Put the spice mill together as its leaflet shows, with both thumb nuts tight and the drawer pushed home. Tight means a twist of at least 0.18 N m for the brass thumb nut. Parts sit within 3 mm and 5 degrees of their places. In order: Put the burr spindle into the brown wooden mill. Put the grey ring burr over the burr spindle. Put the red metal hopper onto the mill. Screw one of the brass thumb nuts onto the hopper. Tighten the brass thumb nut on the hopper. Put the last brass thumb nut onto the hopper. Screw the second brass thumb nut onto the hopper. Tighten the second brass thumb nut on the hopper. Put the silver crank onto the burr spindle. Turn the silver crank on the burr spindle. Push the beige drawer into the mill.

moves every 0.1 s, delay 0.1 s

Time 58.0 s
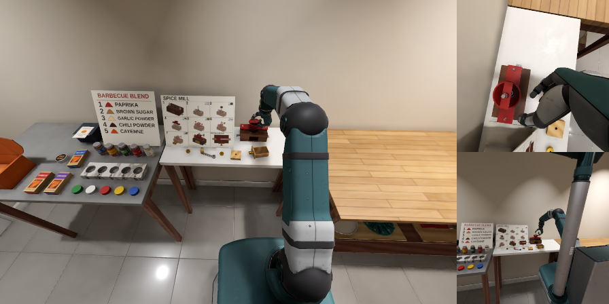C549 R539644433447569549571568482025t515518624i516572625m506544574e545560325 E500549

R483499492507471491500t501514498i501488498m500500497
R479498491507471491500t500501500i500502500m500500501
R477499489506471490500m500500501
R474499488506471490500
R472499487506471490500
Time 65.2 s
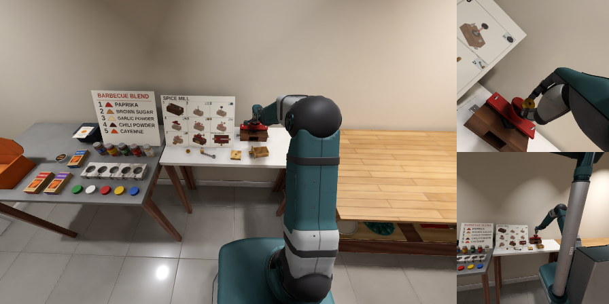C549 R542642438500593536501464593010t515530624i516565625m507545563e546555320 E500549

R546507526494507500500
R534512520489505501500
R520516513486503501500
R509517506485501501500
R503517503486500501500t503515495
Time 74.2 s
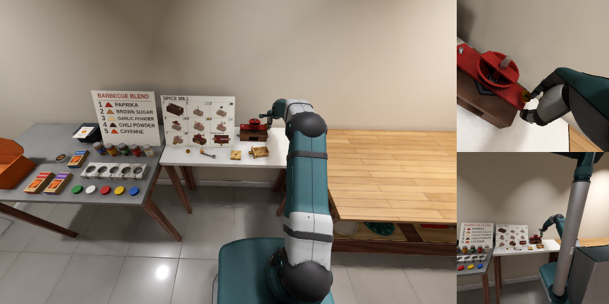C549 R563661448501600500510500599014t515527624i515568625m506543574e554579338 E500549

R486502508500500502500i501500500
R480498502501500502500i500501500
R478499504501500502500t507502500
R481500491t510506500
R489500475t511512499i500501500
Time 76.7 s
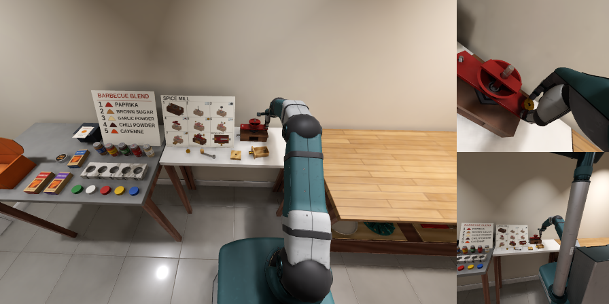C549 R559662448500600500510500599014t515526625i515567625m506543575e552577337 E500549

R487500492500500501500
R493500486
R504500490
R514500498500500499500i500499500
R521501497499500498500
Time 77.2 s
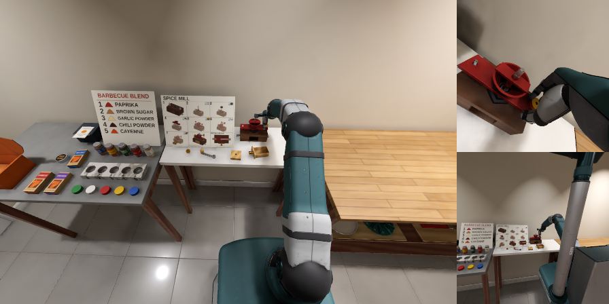C549 R556661445499600500510500600016t515526625i516570626m506543575e551574335 E500549

R524501495499500498500i499495500
R520501509i499491499
R510501526i500489499
R497501523i500496499
R486501507501500502500i500501500
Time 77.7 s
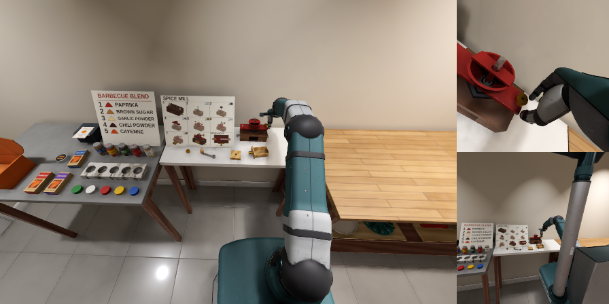C549 R563661449501600499510500600014t515526625i515566626m506543574e554580338 E500549

R481498502i500502500
R479499504501500502500t507503500
R481500491t510507499
R489500474t511513499
R504499476t504508499
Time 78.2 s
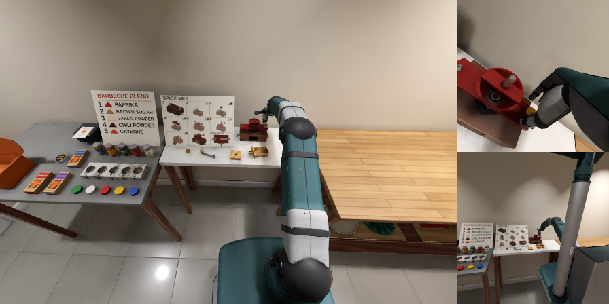C549 R555662448499600500509500600016t515524624i515567625m506543575e551576335 E500549

R516499491500501499500t499501500
R521501498499500498500t498498500
R526501496499501498500t498498500
R522501508i499493499
R512501525i500490498
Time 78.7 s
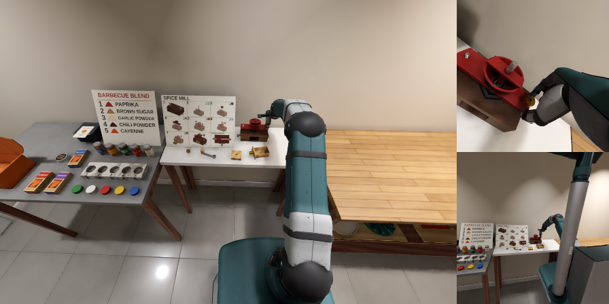C549 R562662444501600500510500599016t516527624i515572626m506543575e553575335 E500549

R496501523i500496499
R485501508500499501500i500500501
R480498502501500502500i500501500
R478500504501500502500i500501500
R481500491t509507500
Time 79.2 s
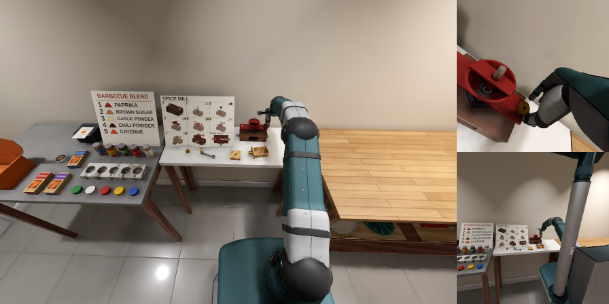C549 R559662451500600500510500600019t508521624i515567626m506543574e552582339 E500549

R489500475t511512499
R504499476t505508499
R515499491500501499500t500501500
R521501498499500498500t497499501
R526501496499501498500
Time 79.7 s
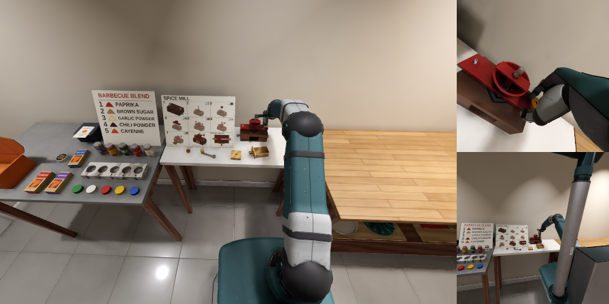C549 R558662445500600501510499600014t517528624i516571626m506543575e552574335 E500549

R522500509i499493499
R513500528i499490499
R500502527i500496499
R493502511i500499500
R492498499t502502499i500501500
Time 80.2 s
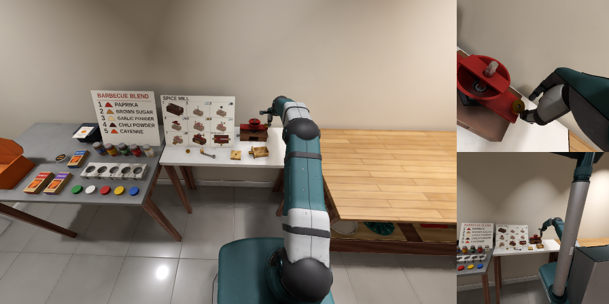C549 R563662452501600499510501599016t512524625i515566625m506543575e554583339 E500549

R493499499501500500500t505503499
R493500501t507502499
R492499500500500501500t510503500
R492499500t512504500
R492499500t515505500
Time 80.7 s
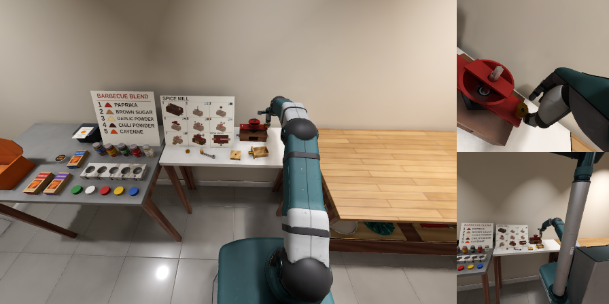C549 R560662452500600500510500600016t506524624i515567625m506543575e552583339 E500549

R491499501t518505500
R489499502t520506500
R486499504500500501500t523508500
R484499502t526510499
R484499486501501502500t529513499
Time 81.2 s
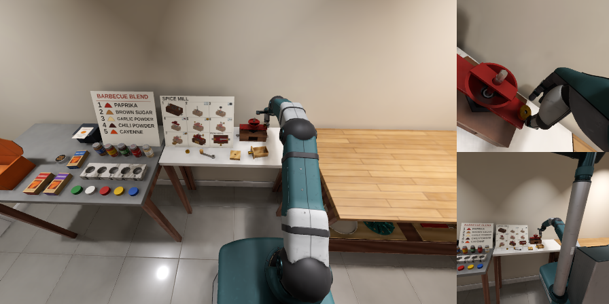C549 R557662453499600499509501600022t500519623i515567625m506543575e550583340 E500549

R487499471501501501500t532518498
R505499476500501500500t509510498
R520499490499501499500t491498501
R525501497499501498500t487494502
R528501496t489495501
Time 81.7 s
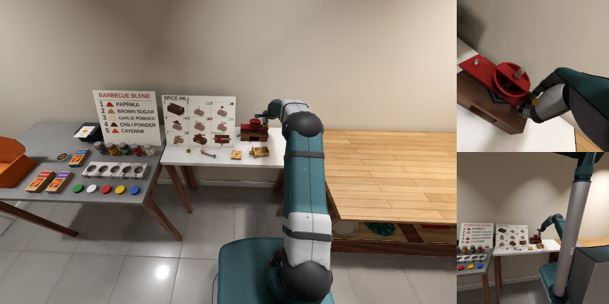C549 R557662445500600500509500600009t523530623i517566625m506543575e552574335 E500549

R526501510
R517501527i499491499
R500501527
R491501511i500499500
R491498499
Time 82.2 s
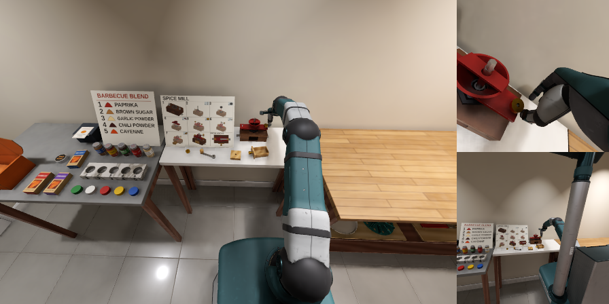C549 R564662452501600499510501599014t514526624i515567625m506543574e554583339 E500549

R492499498t504501501
R491499500t506499501
R492499500500500501500t509499501
R492499499t513500501
R492500500t516500501
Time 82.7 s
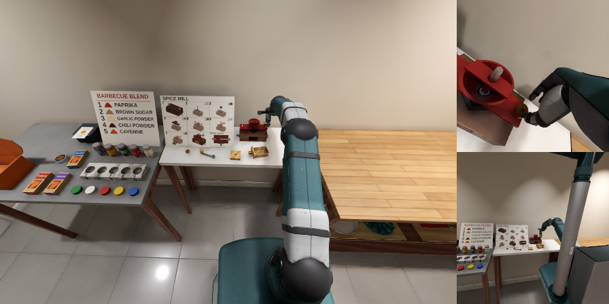C549 R560662452500600500510500600014t505527623i515567626m506543574e552583339 E500549

R491500500t519500501
R489500501t521500501
R486500502500500501500t524501501
R484500502500501502500t526501501
R487500492t530503502
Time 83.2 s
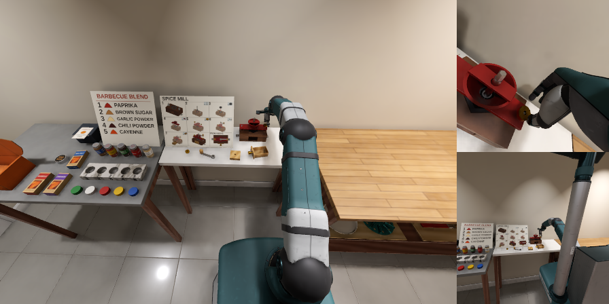C549 R557662453500600500509500600016t497524622i515567626m506543574e550584340 E500549

R492500483500501501500t536505502
R498500483500501500500t538504502
R502500490500501499500t537504500
R512501498t503502499
R513500499t489498501
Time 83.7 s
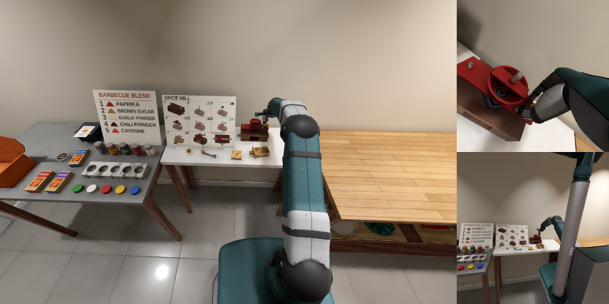C549 R558662448500600500509500600012t531529624i515567626m506543574e552577337 E500549

R506499499500501500500t484497501
R502499499
Rt494499500
R507500499
R510500500500500499500
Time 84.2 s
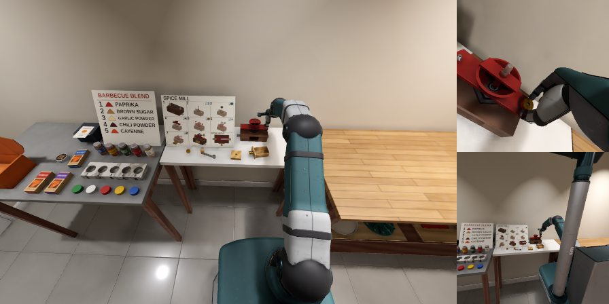C549 R560662448500600500510500599014t516527624i515567626m506543574e553577337 E500549

R510500509
R506500517
R500501514
R495500505
R492499499t503503500
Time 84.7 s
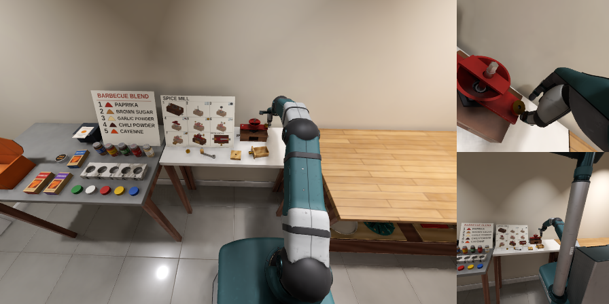C549 R563662452501600499510501599017t513524625i515567626m506543574e554583339 E500549

R492499499
R493500500500500501500t508503500
R493500500t510503500
R492500500t513503500
R491499501t515504500
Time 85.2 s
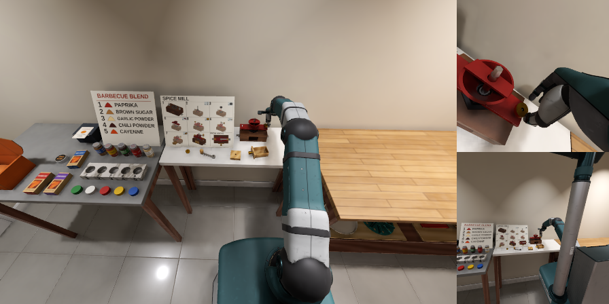C549 R560662452500600500510500600015t506525624i515567626m506543574e552583339 E500549

R490499501t518504500
R489500502t521505500
R486500503501500501500t524506500
R484499503t527507500
R487499494500501501500t530510500
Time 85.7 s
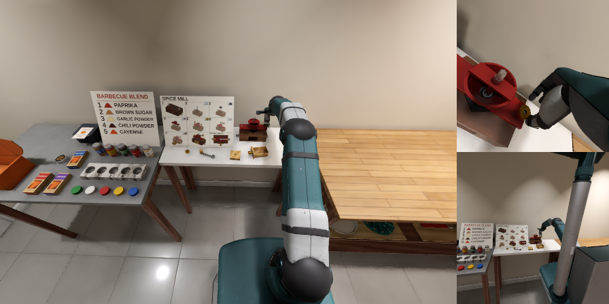C549 R557662453499600500509500600021t499519623i515567626m506543574e550583340 E500549

R495499486t532519498
R510501485t503507499
R517499491500501499500t489498501
R512500498t487495502
Rt490496501
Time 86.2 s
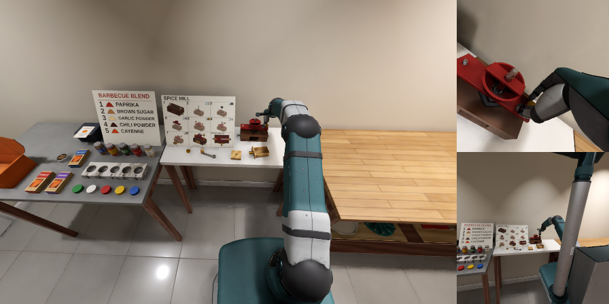C549 R558662448499600500510500599010t525530624i515567626m506543574e551577337 E500549

Rt494498500
hold
Rt499500500
R505500499
R509500500500500499500
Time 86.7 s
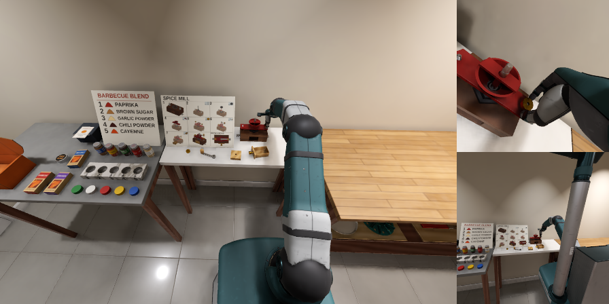C549 R560662448500600500510500599014t515526624i515567626m506543574e553577337 E500549

R511499510
R507500518
R501501514
R495500505
R493499500t503503499
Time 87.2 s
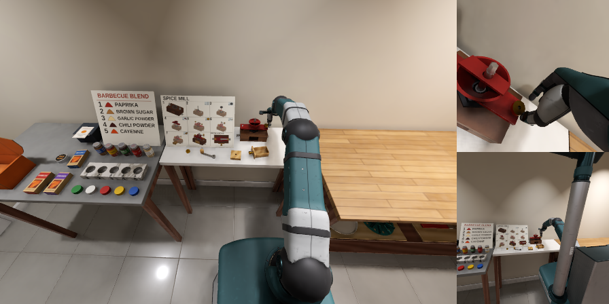C549 R563662452501600500510500599017t512524625i515567626m506543574e553583339 E500549

R493500499t505504500
R493500500500500501500t508504500
R493499500t510504500
R492499500t513504500
R492500501t515504500
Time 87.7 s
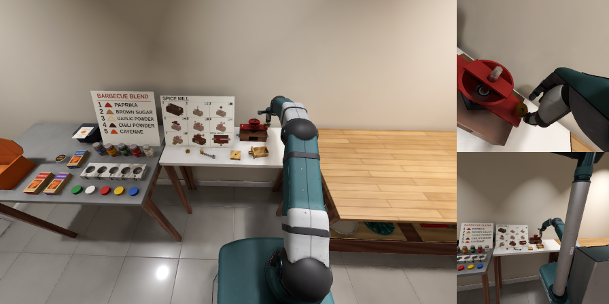C549 R561662452500600500510500600015t506525624i515567626m506543574e552583339 E500549

R492500501t518504500
Rt521504500
Rt523505500
Rt526506500
Rt528506499
R490500500501501501500t529507499
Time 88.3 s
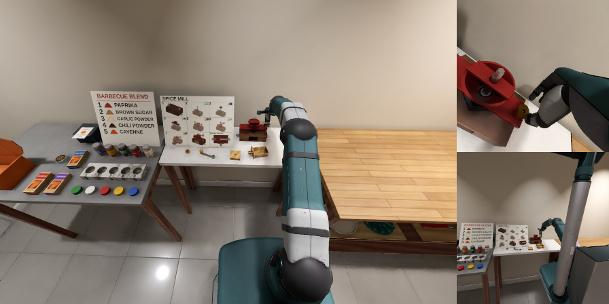C549 R559662452500600500509500600016t504525623i515567626m506543574e551583340 E500549

R486499499501501502500t531507498
R485500498t532508498
R486500499t533508498
Rt534508499
R489500499t536508499
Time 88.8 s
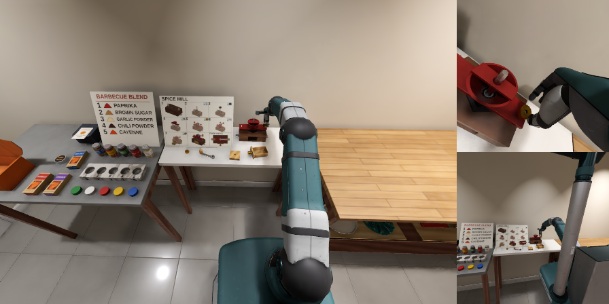C549 R557662452499600501509500600014t499526622i515567626m506543574e550582339 E500549

Rt537509499
hold
Rt538509498
R491500498t538510498
R493500496
R496499495499502501500t537510498
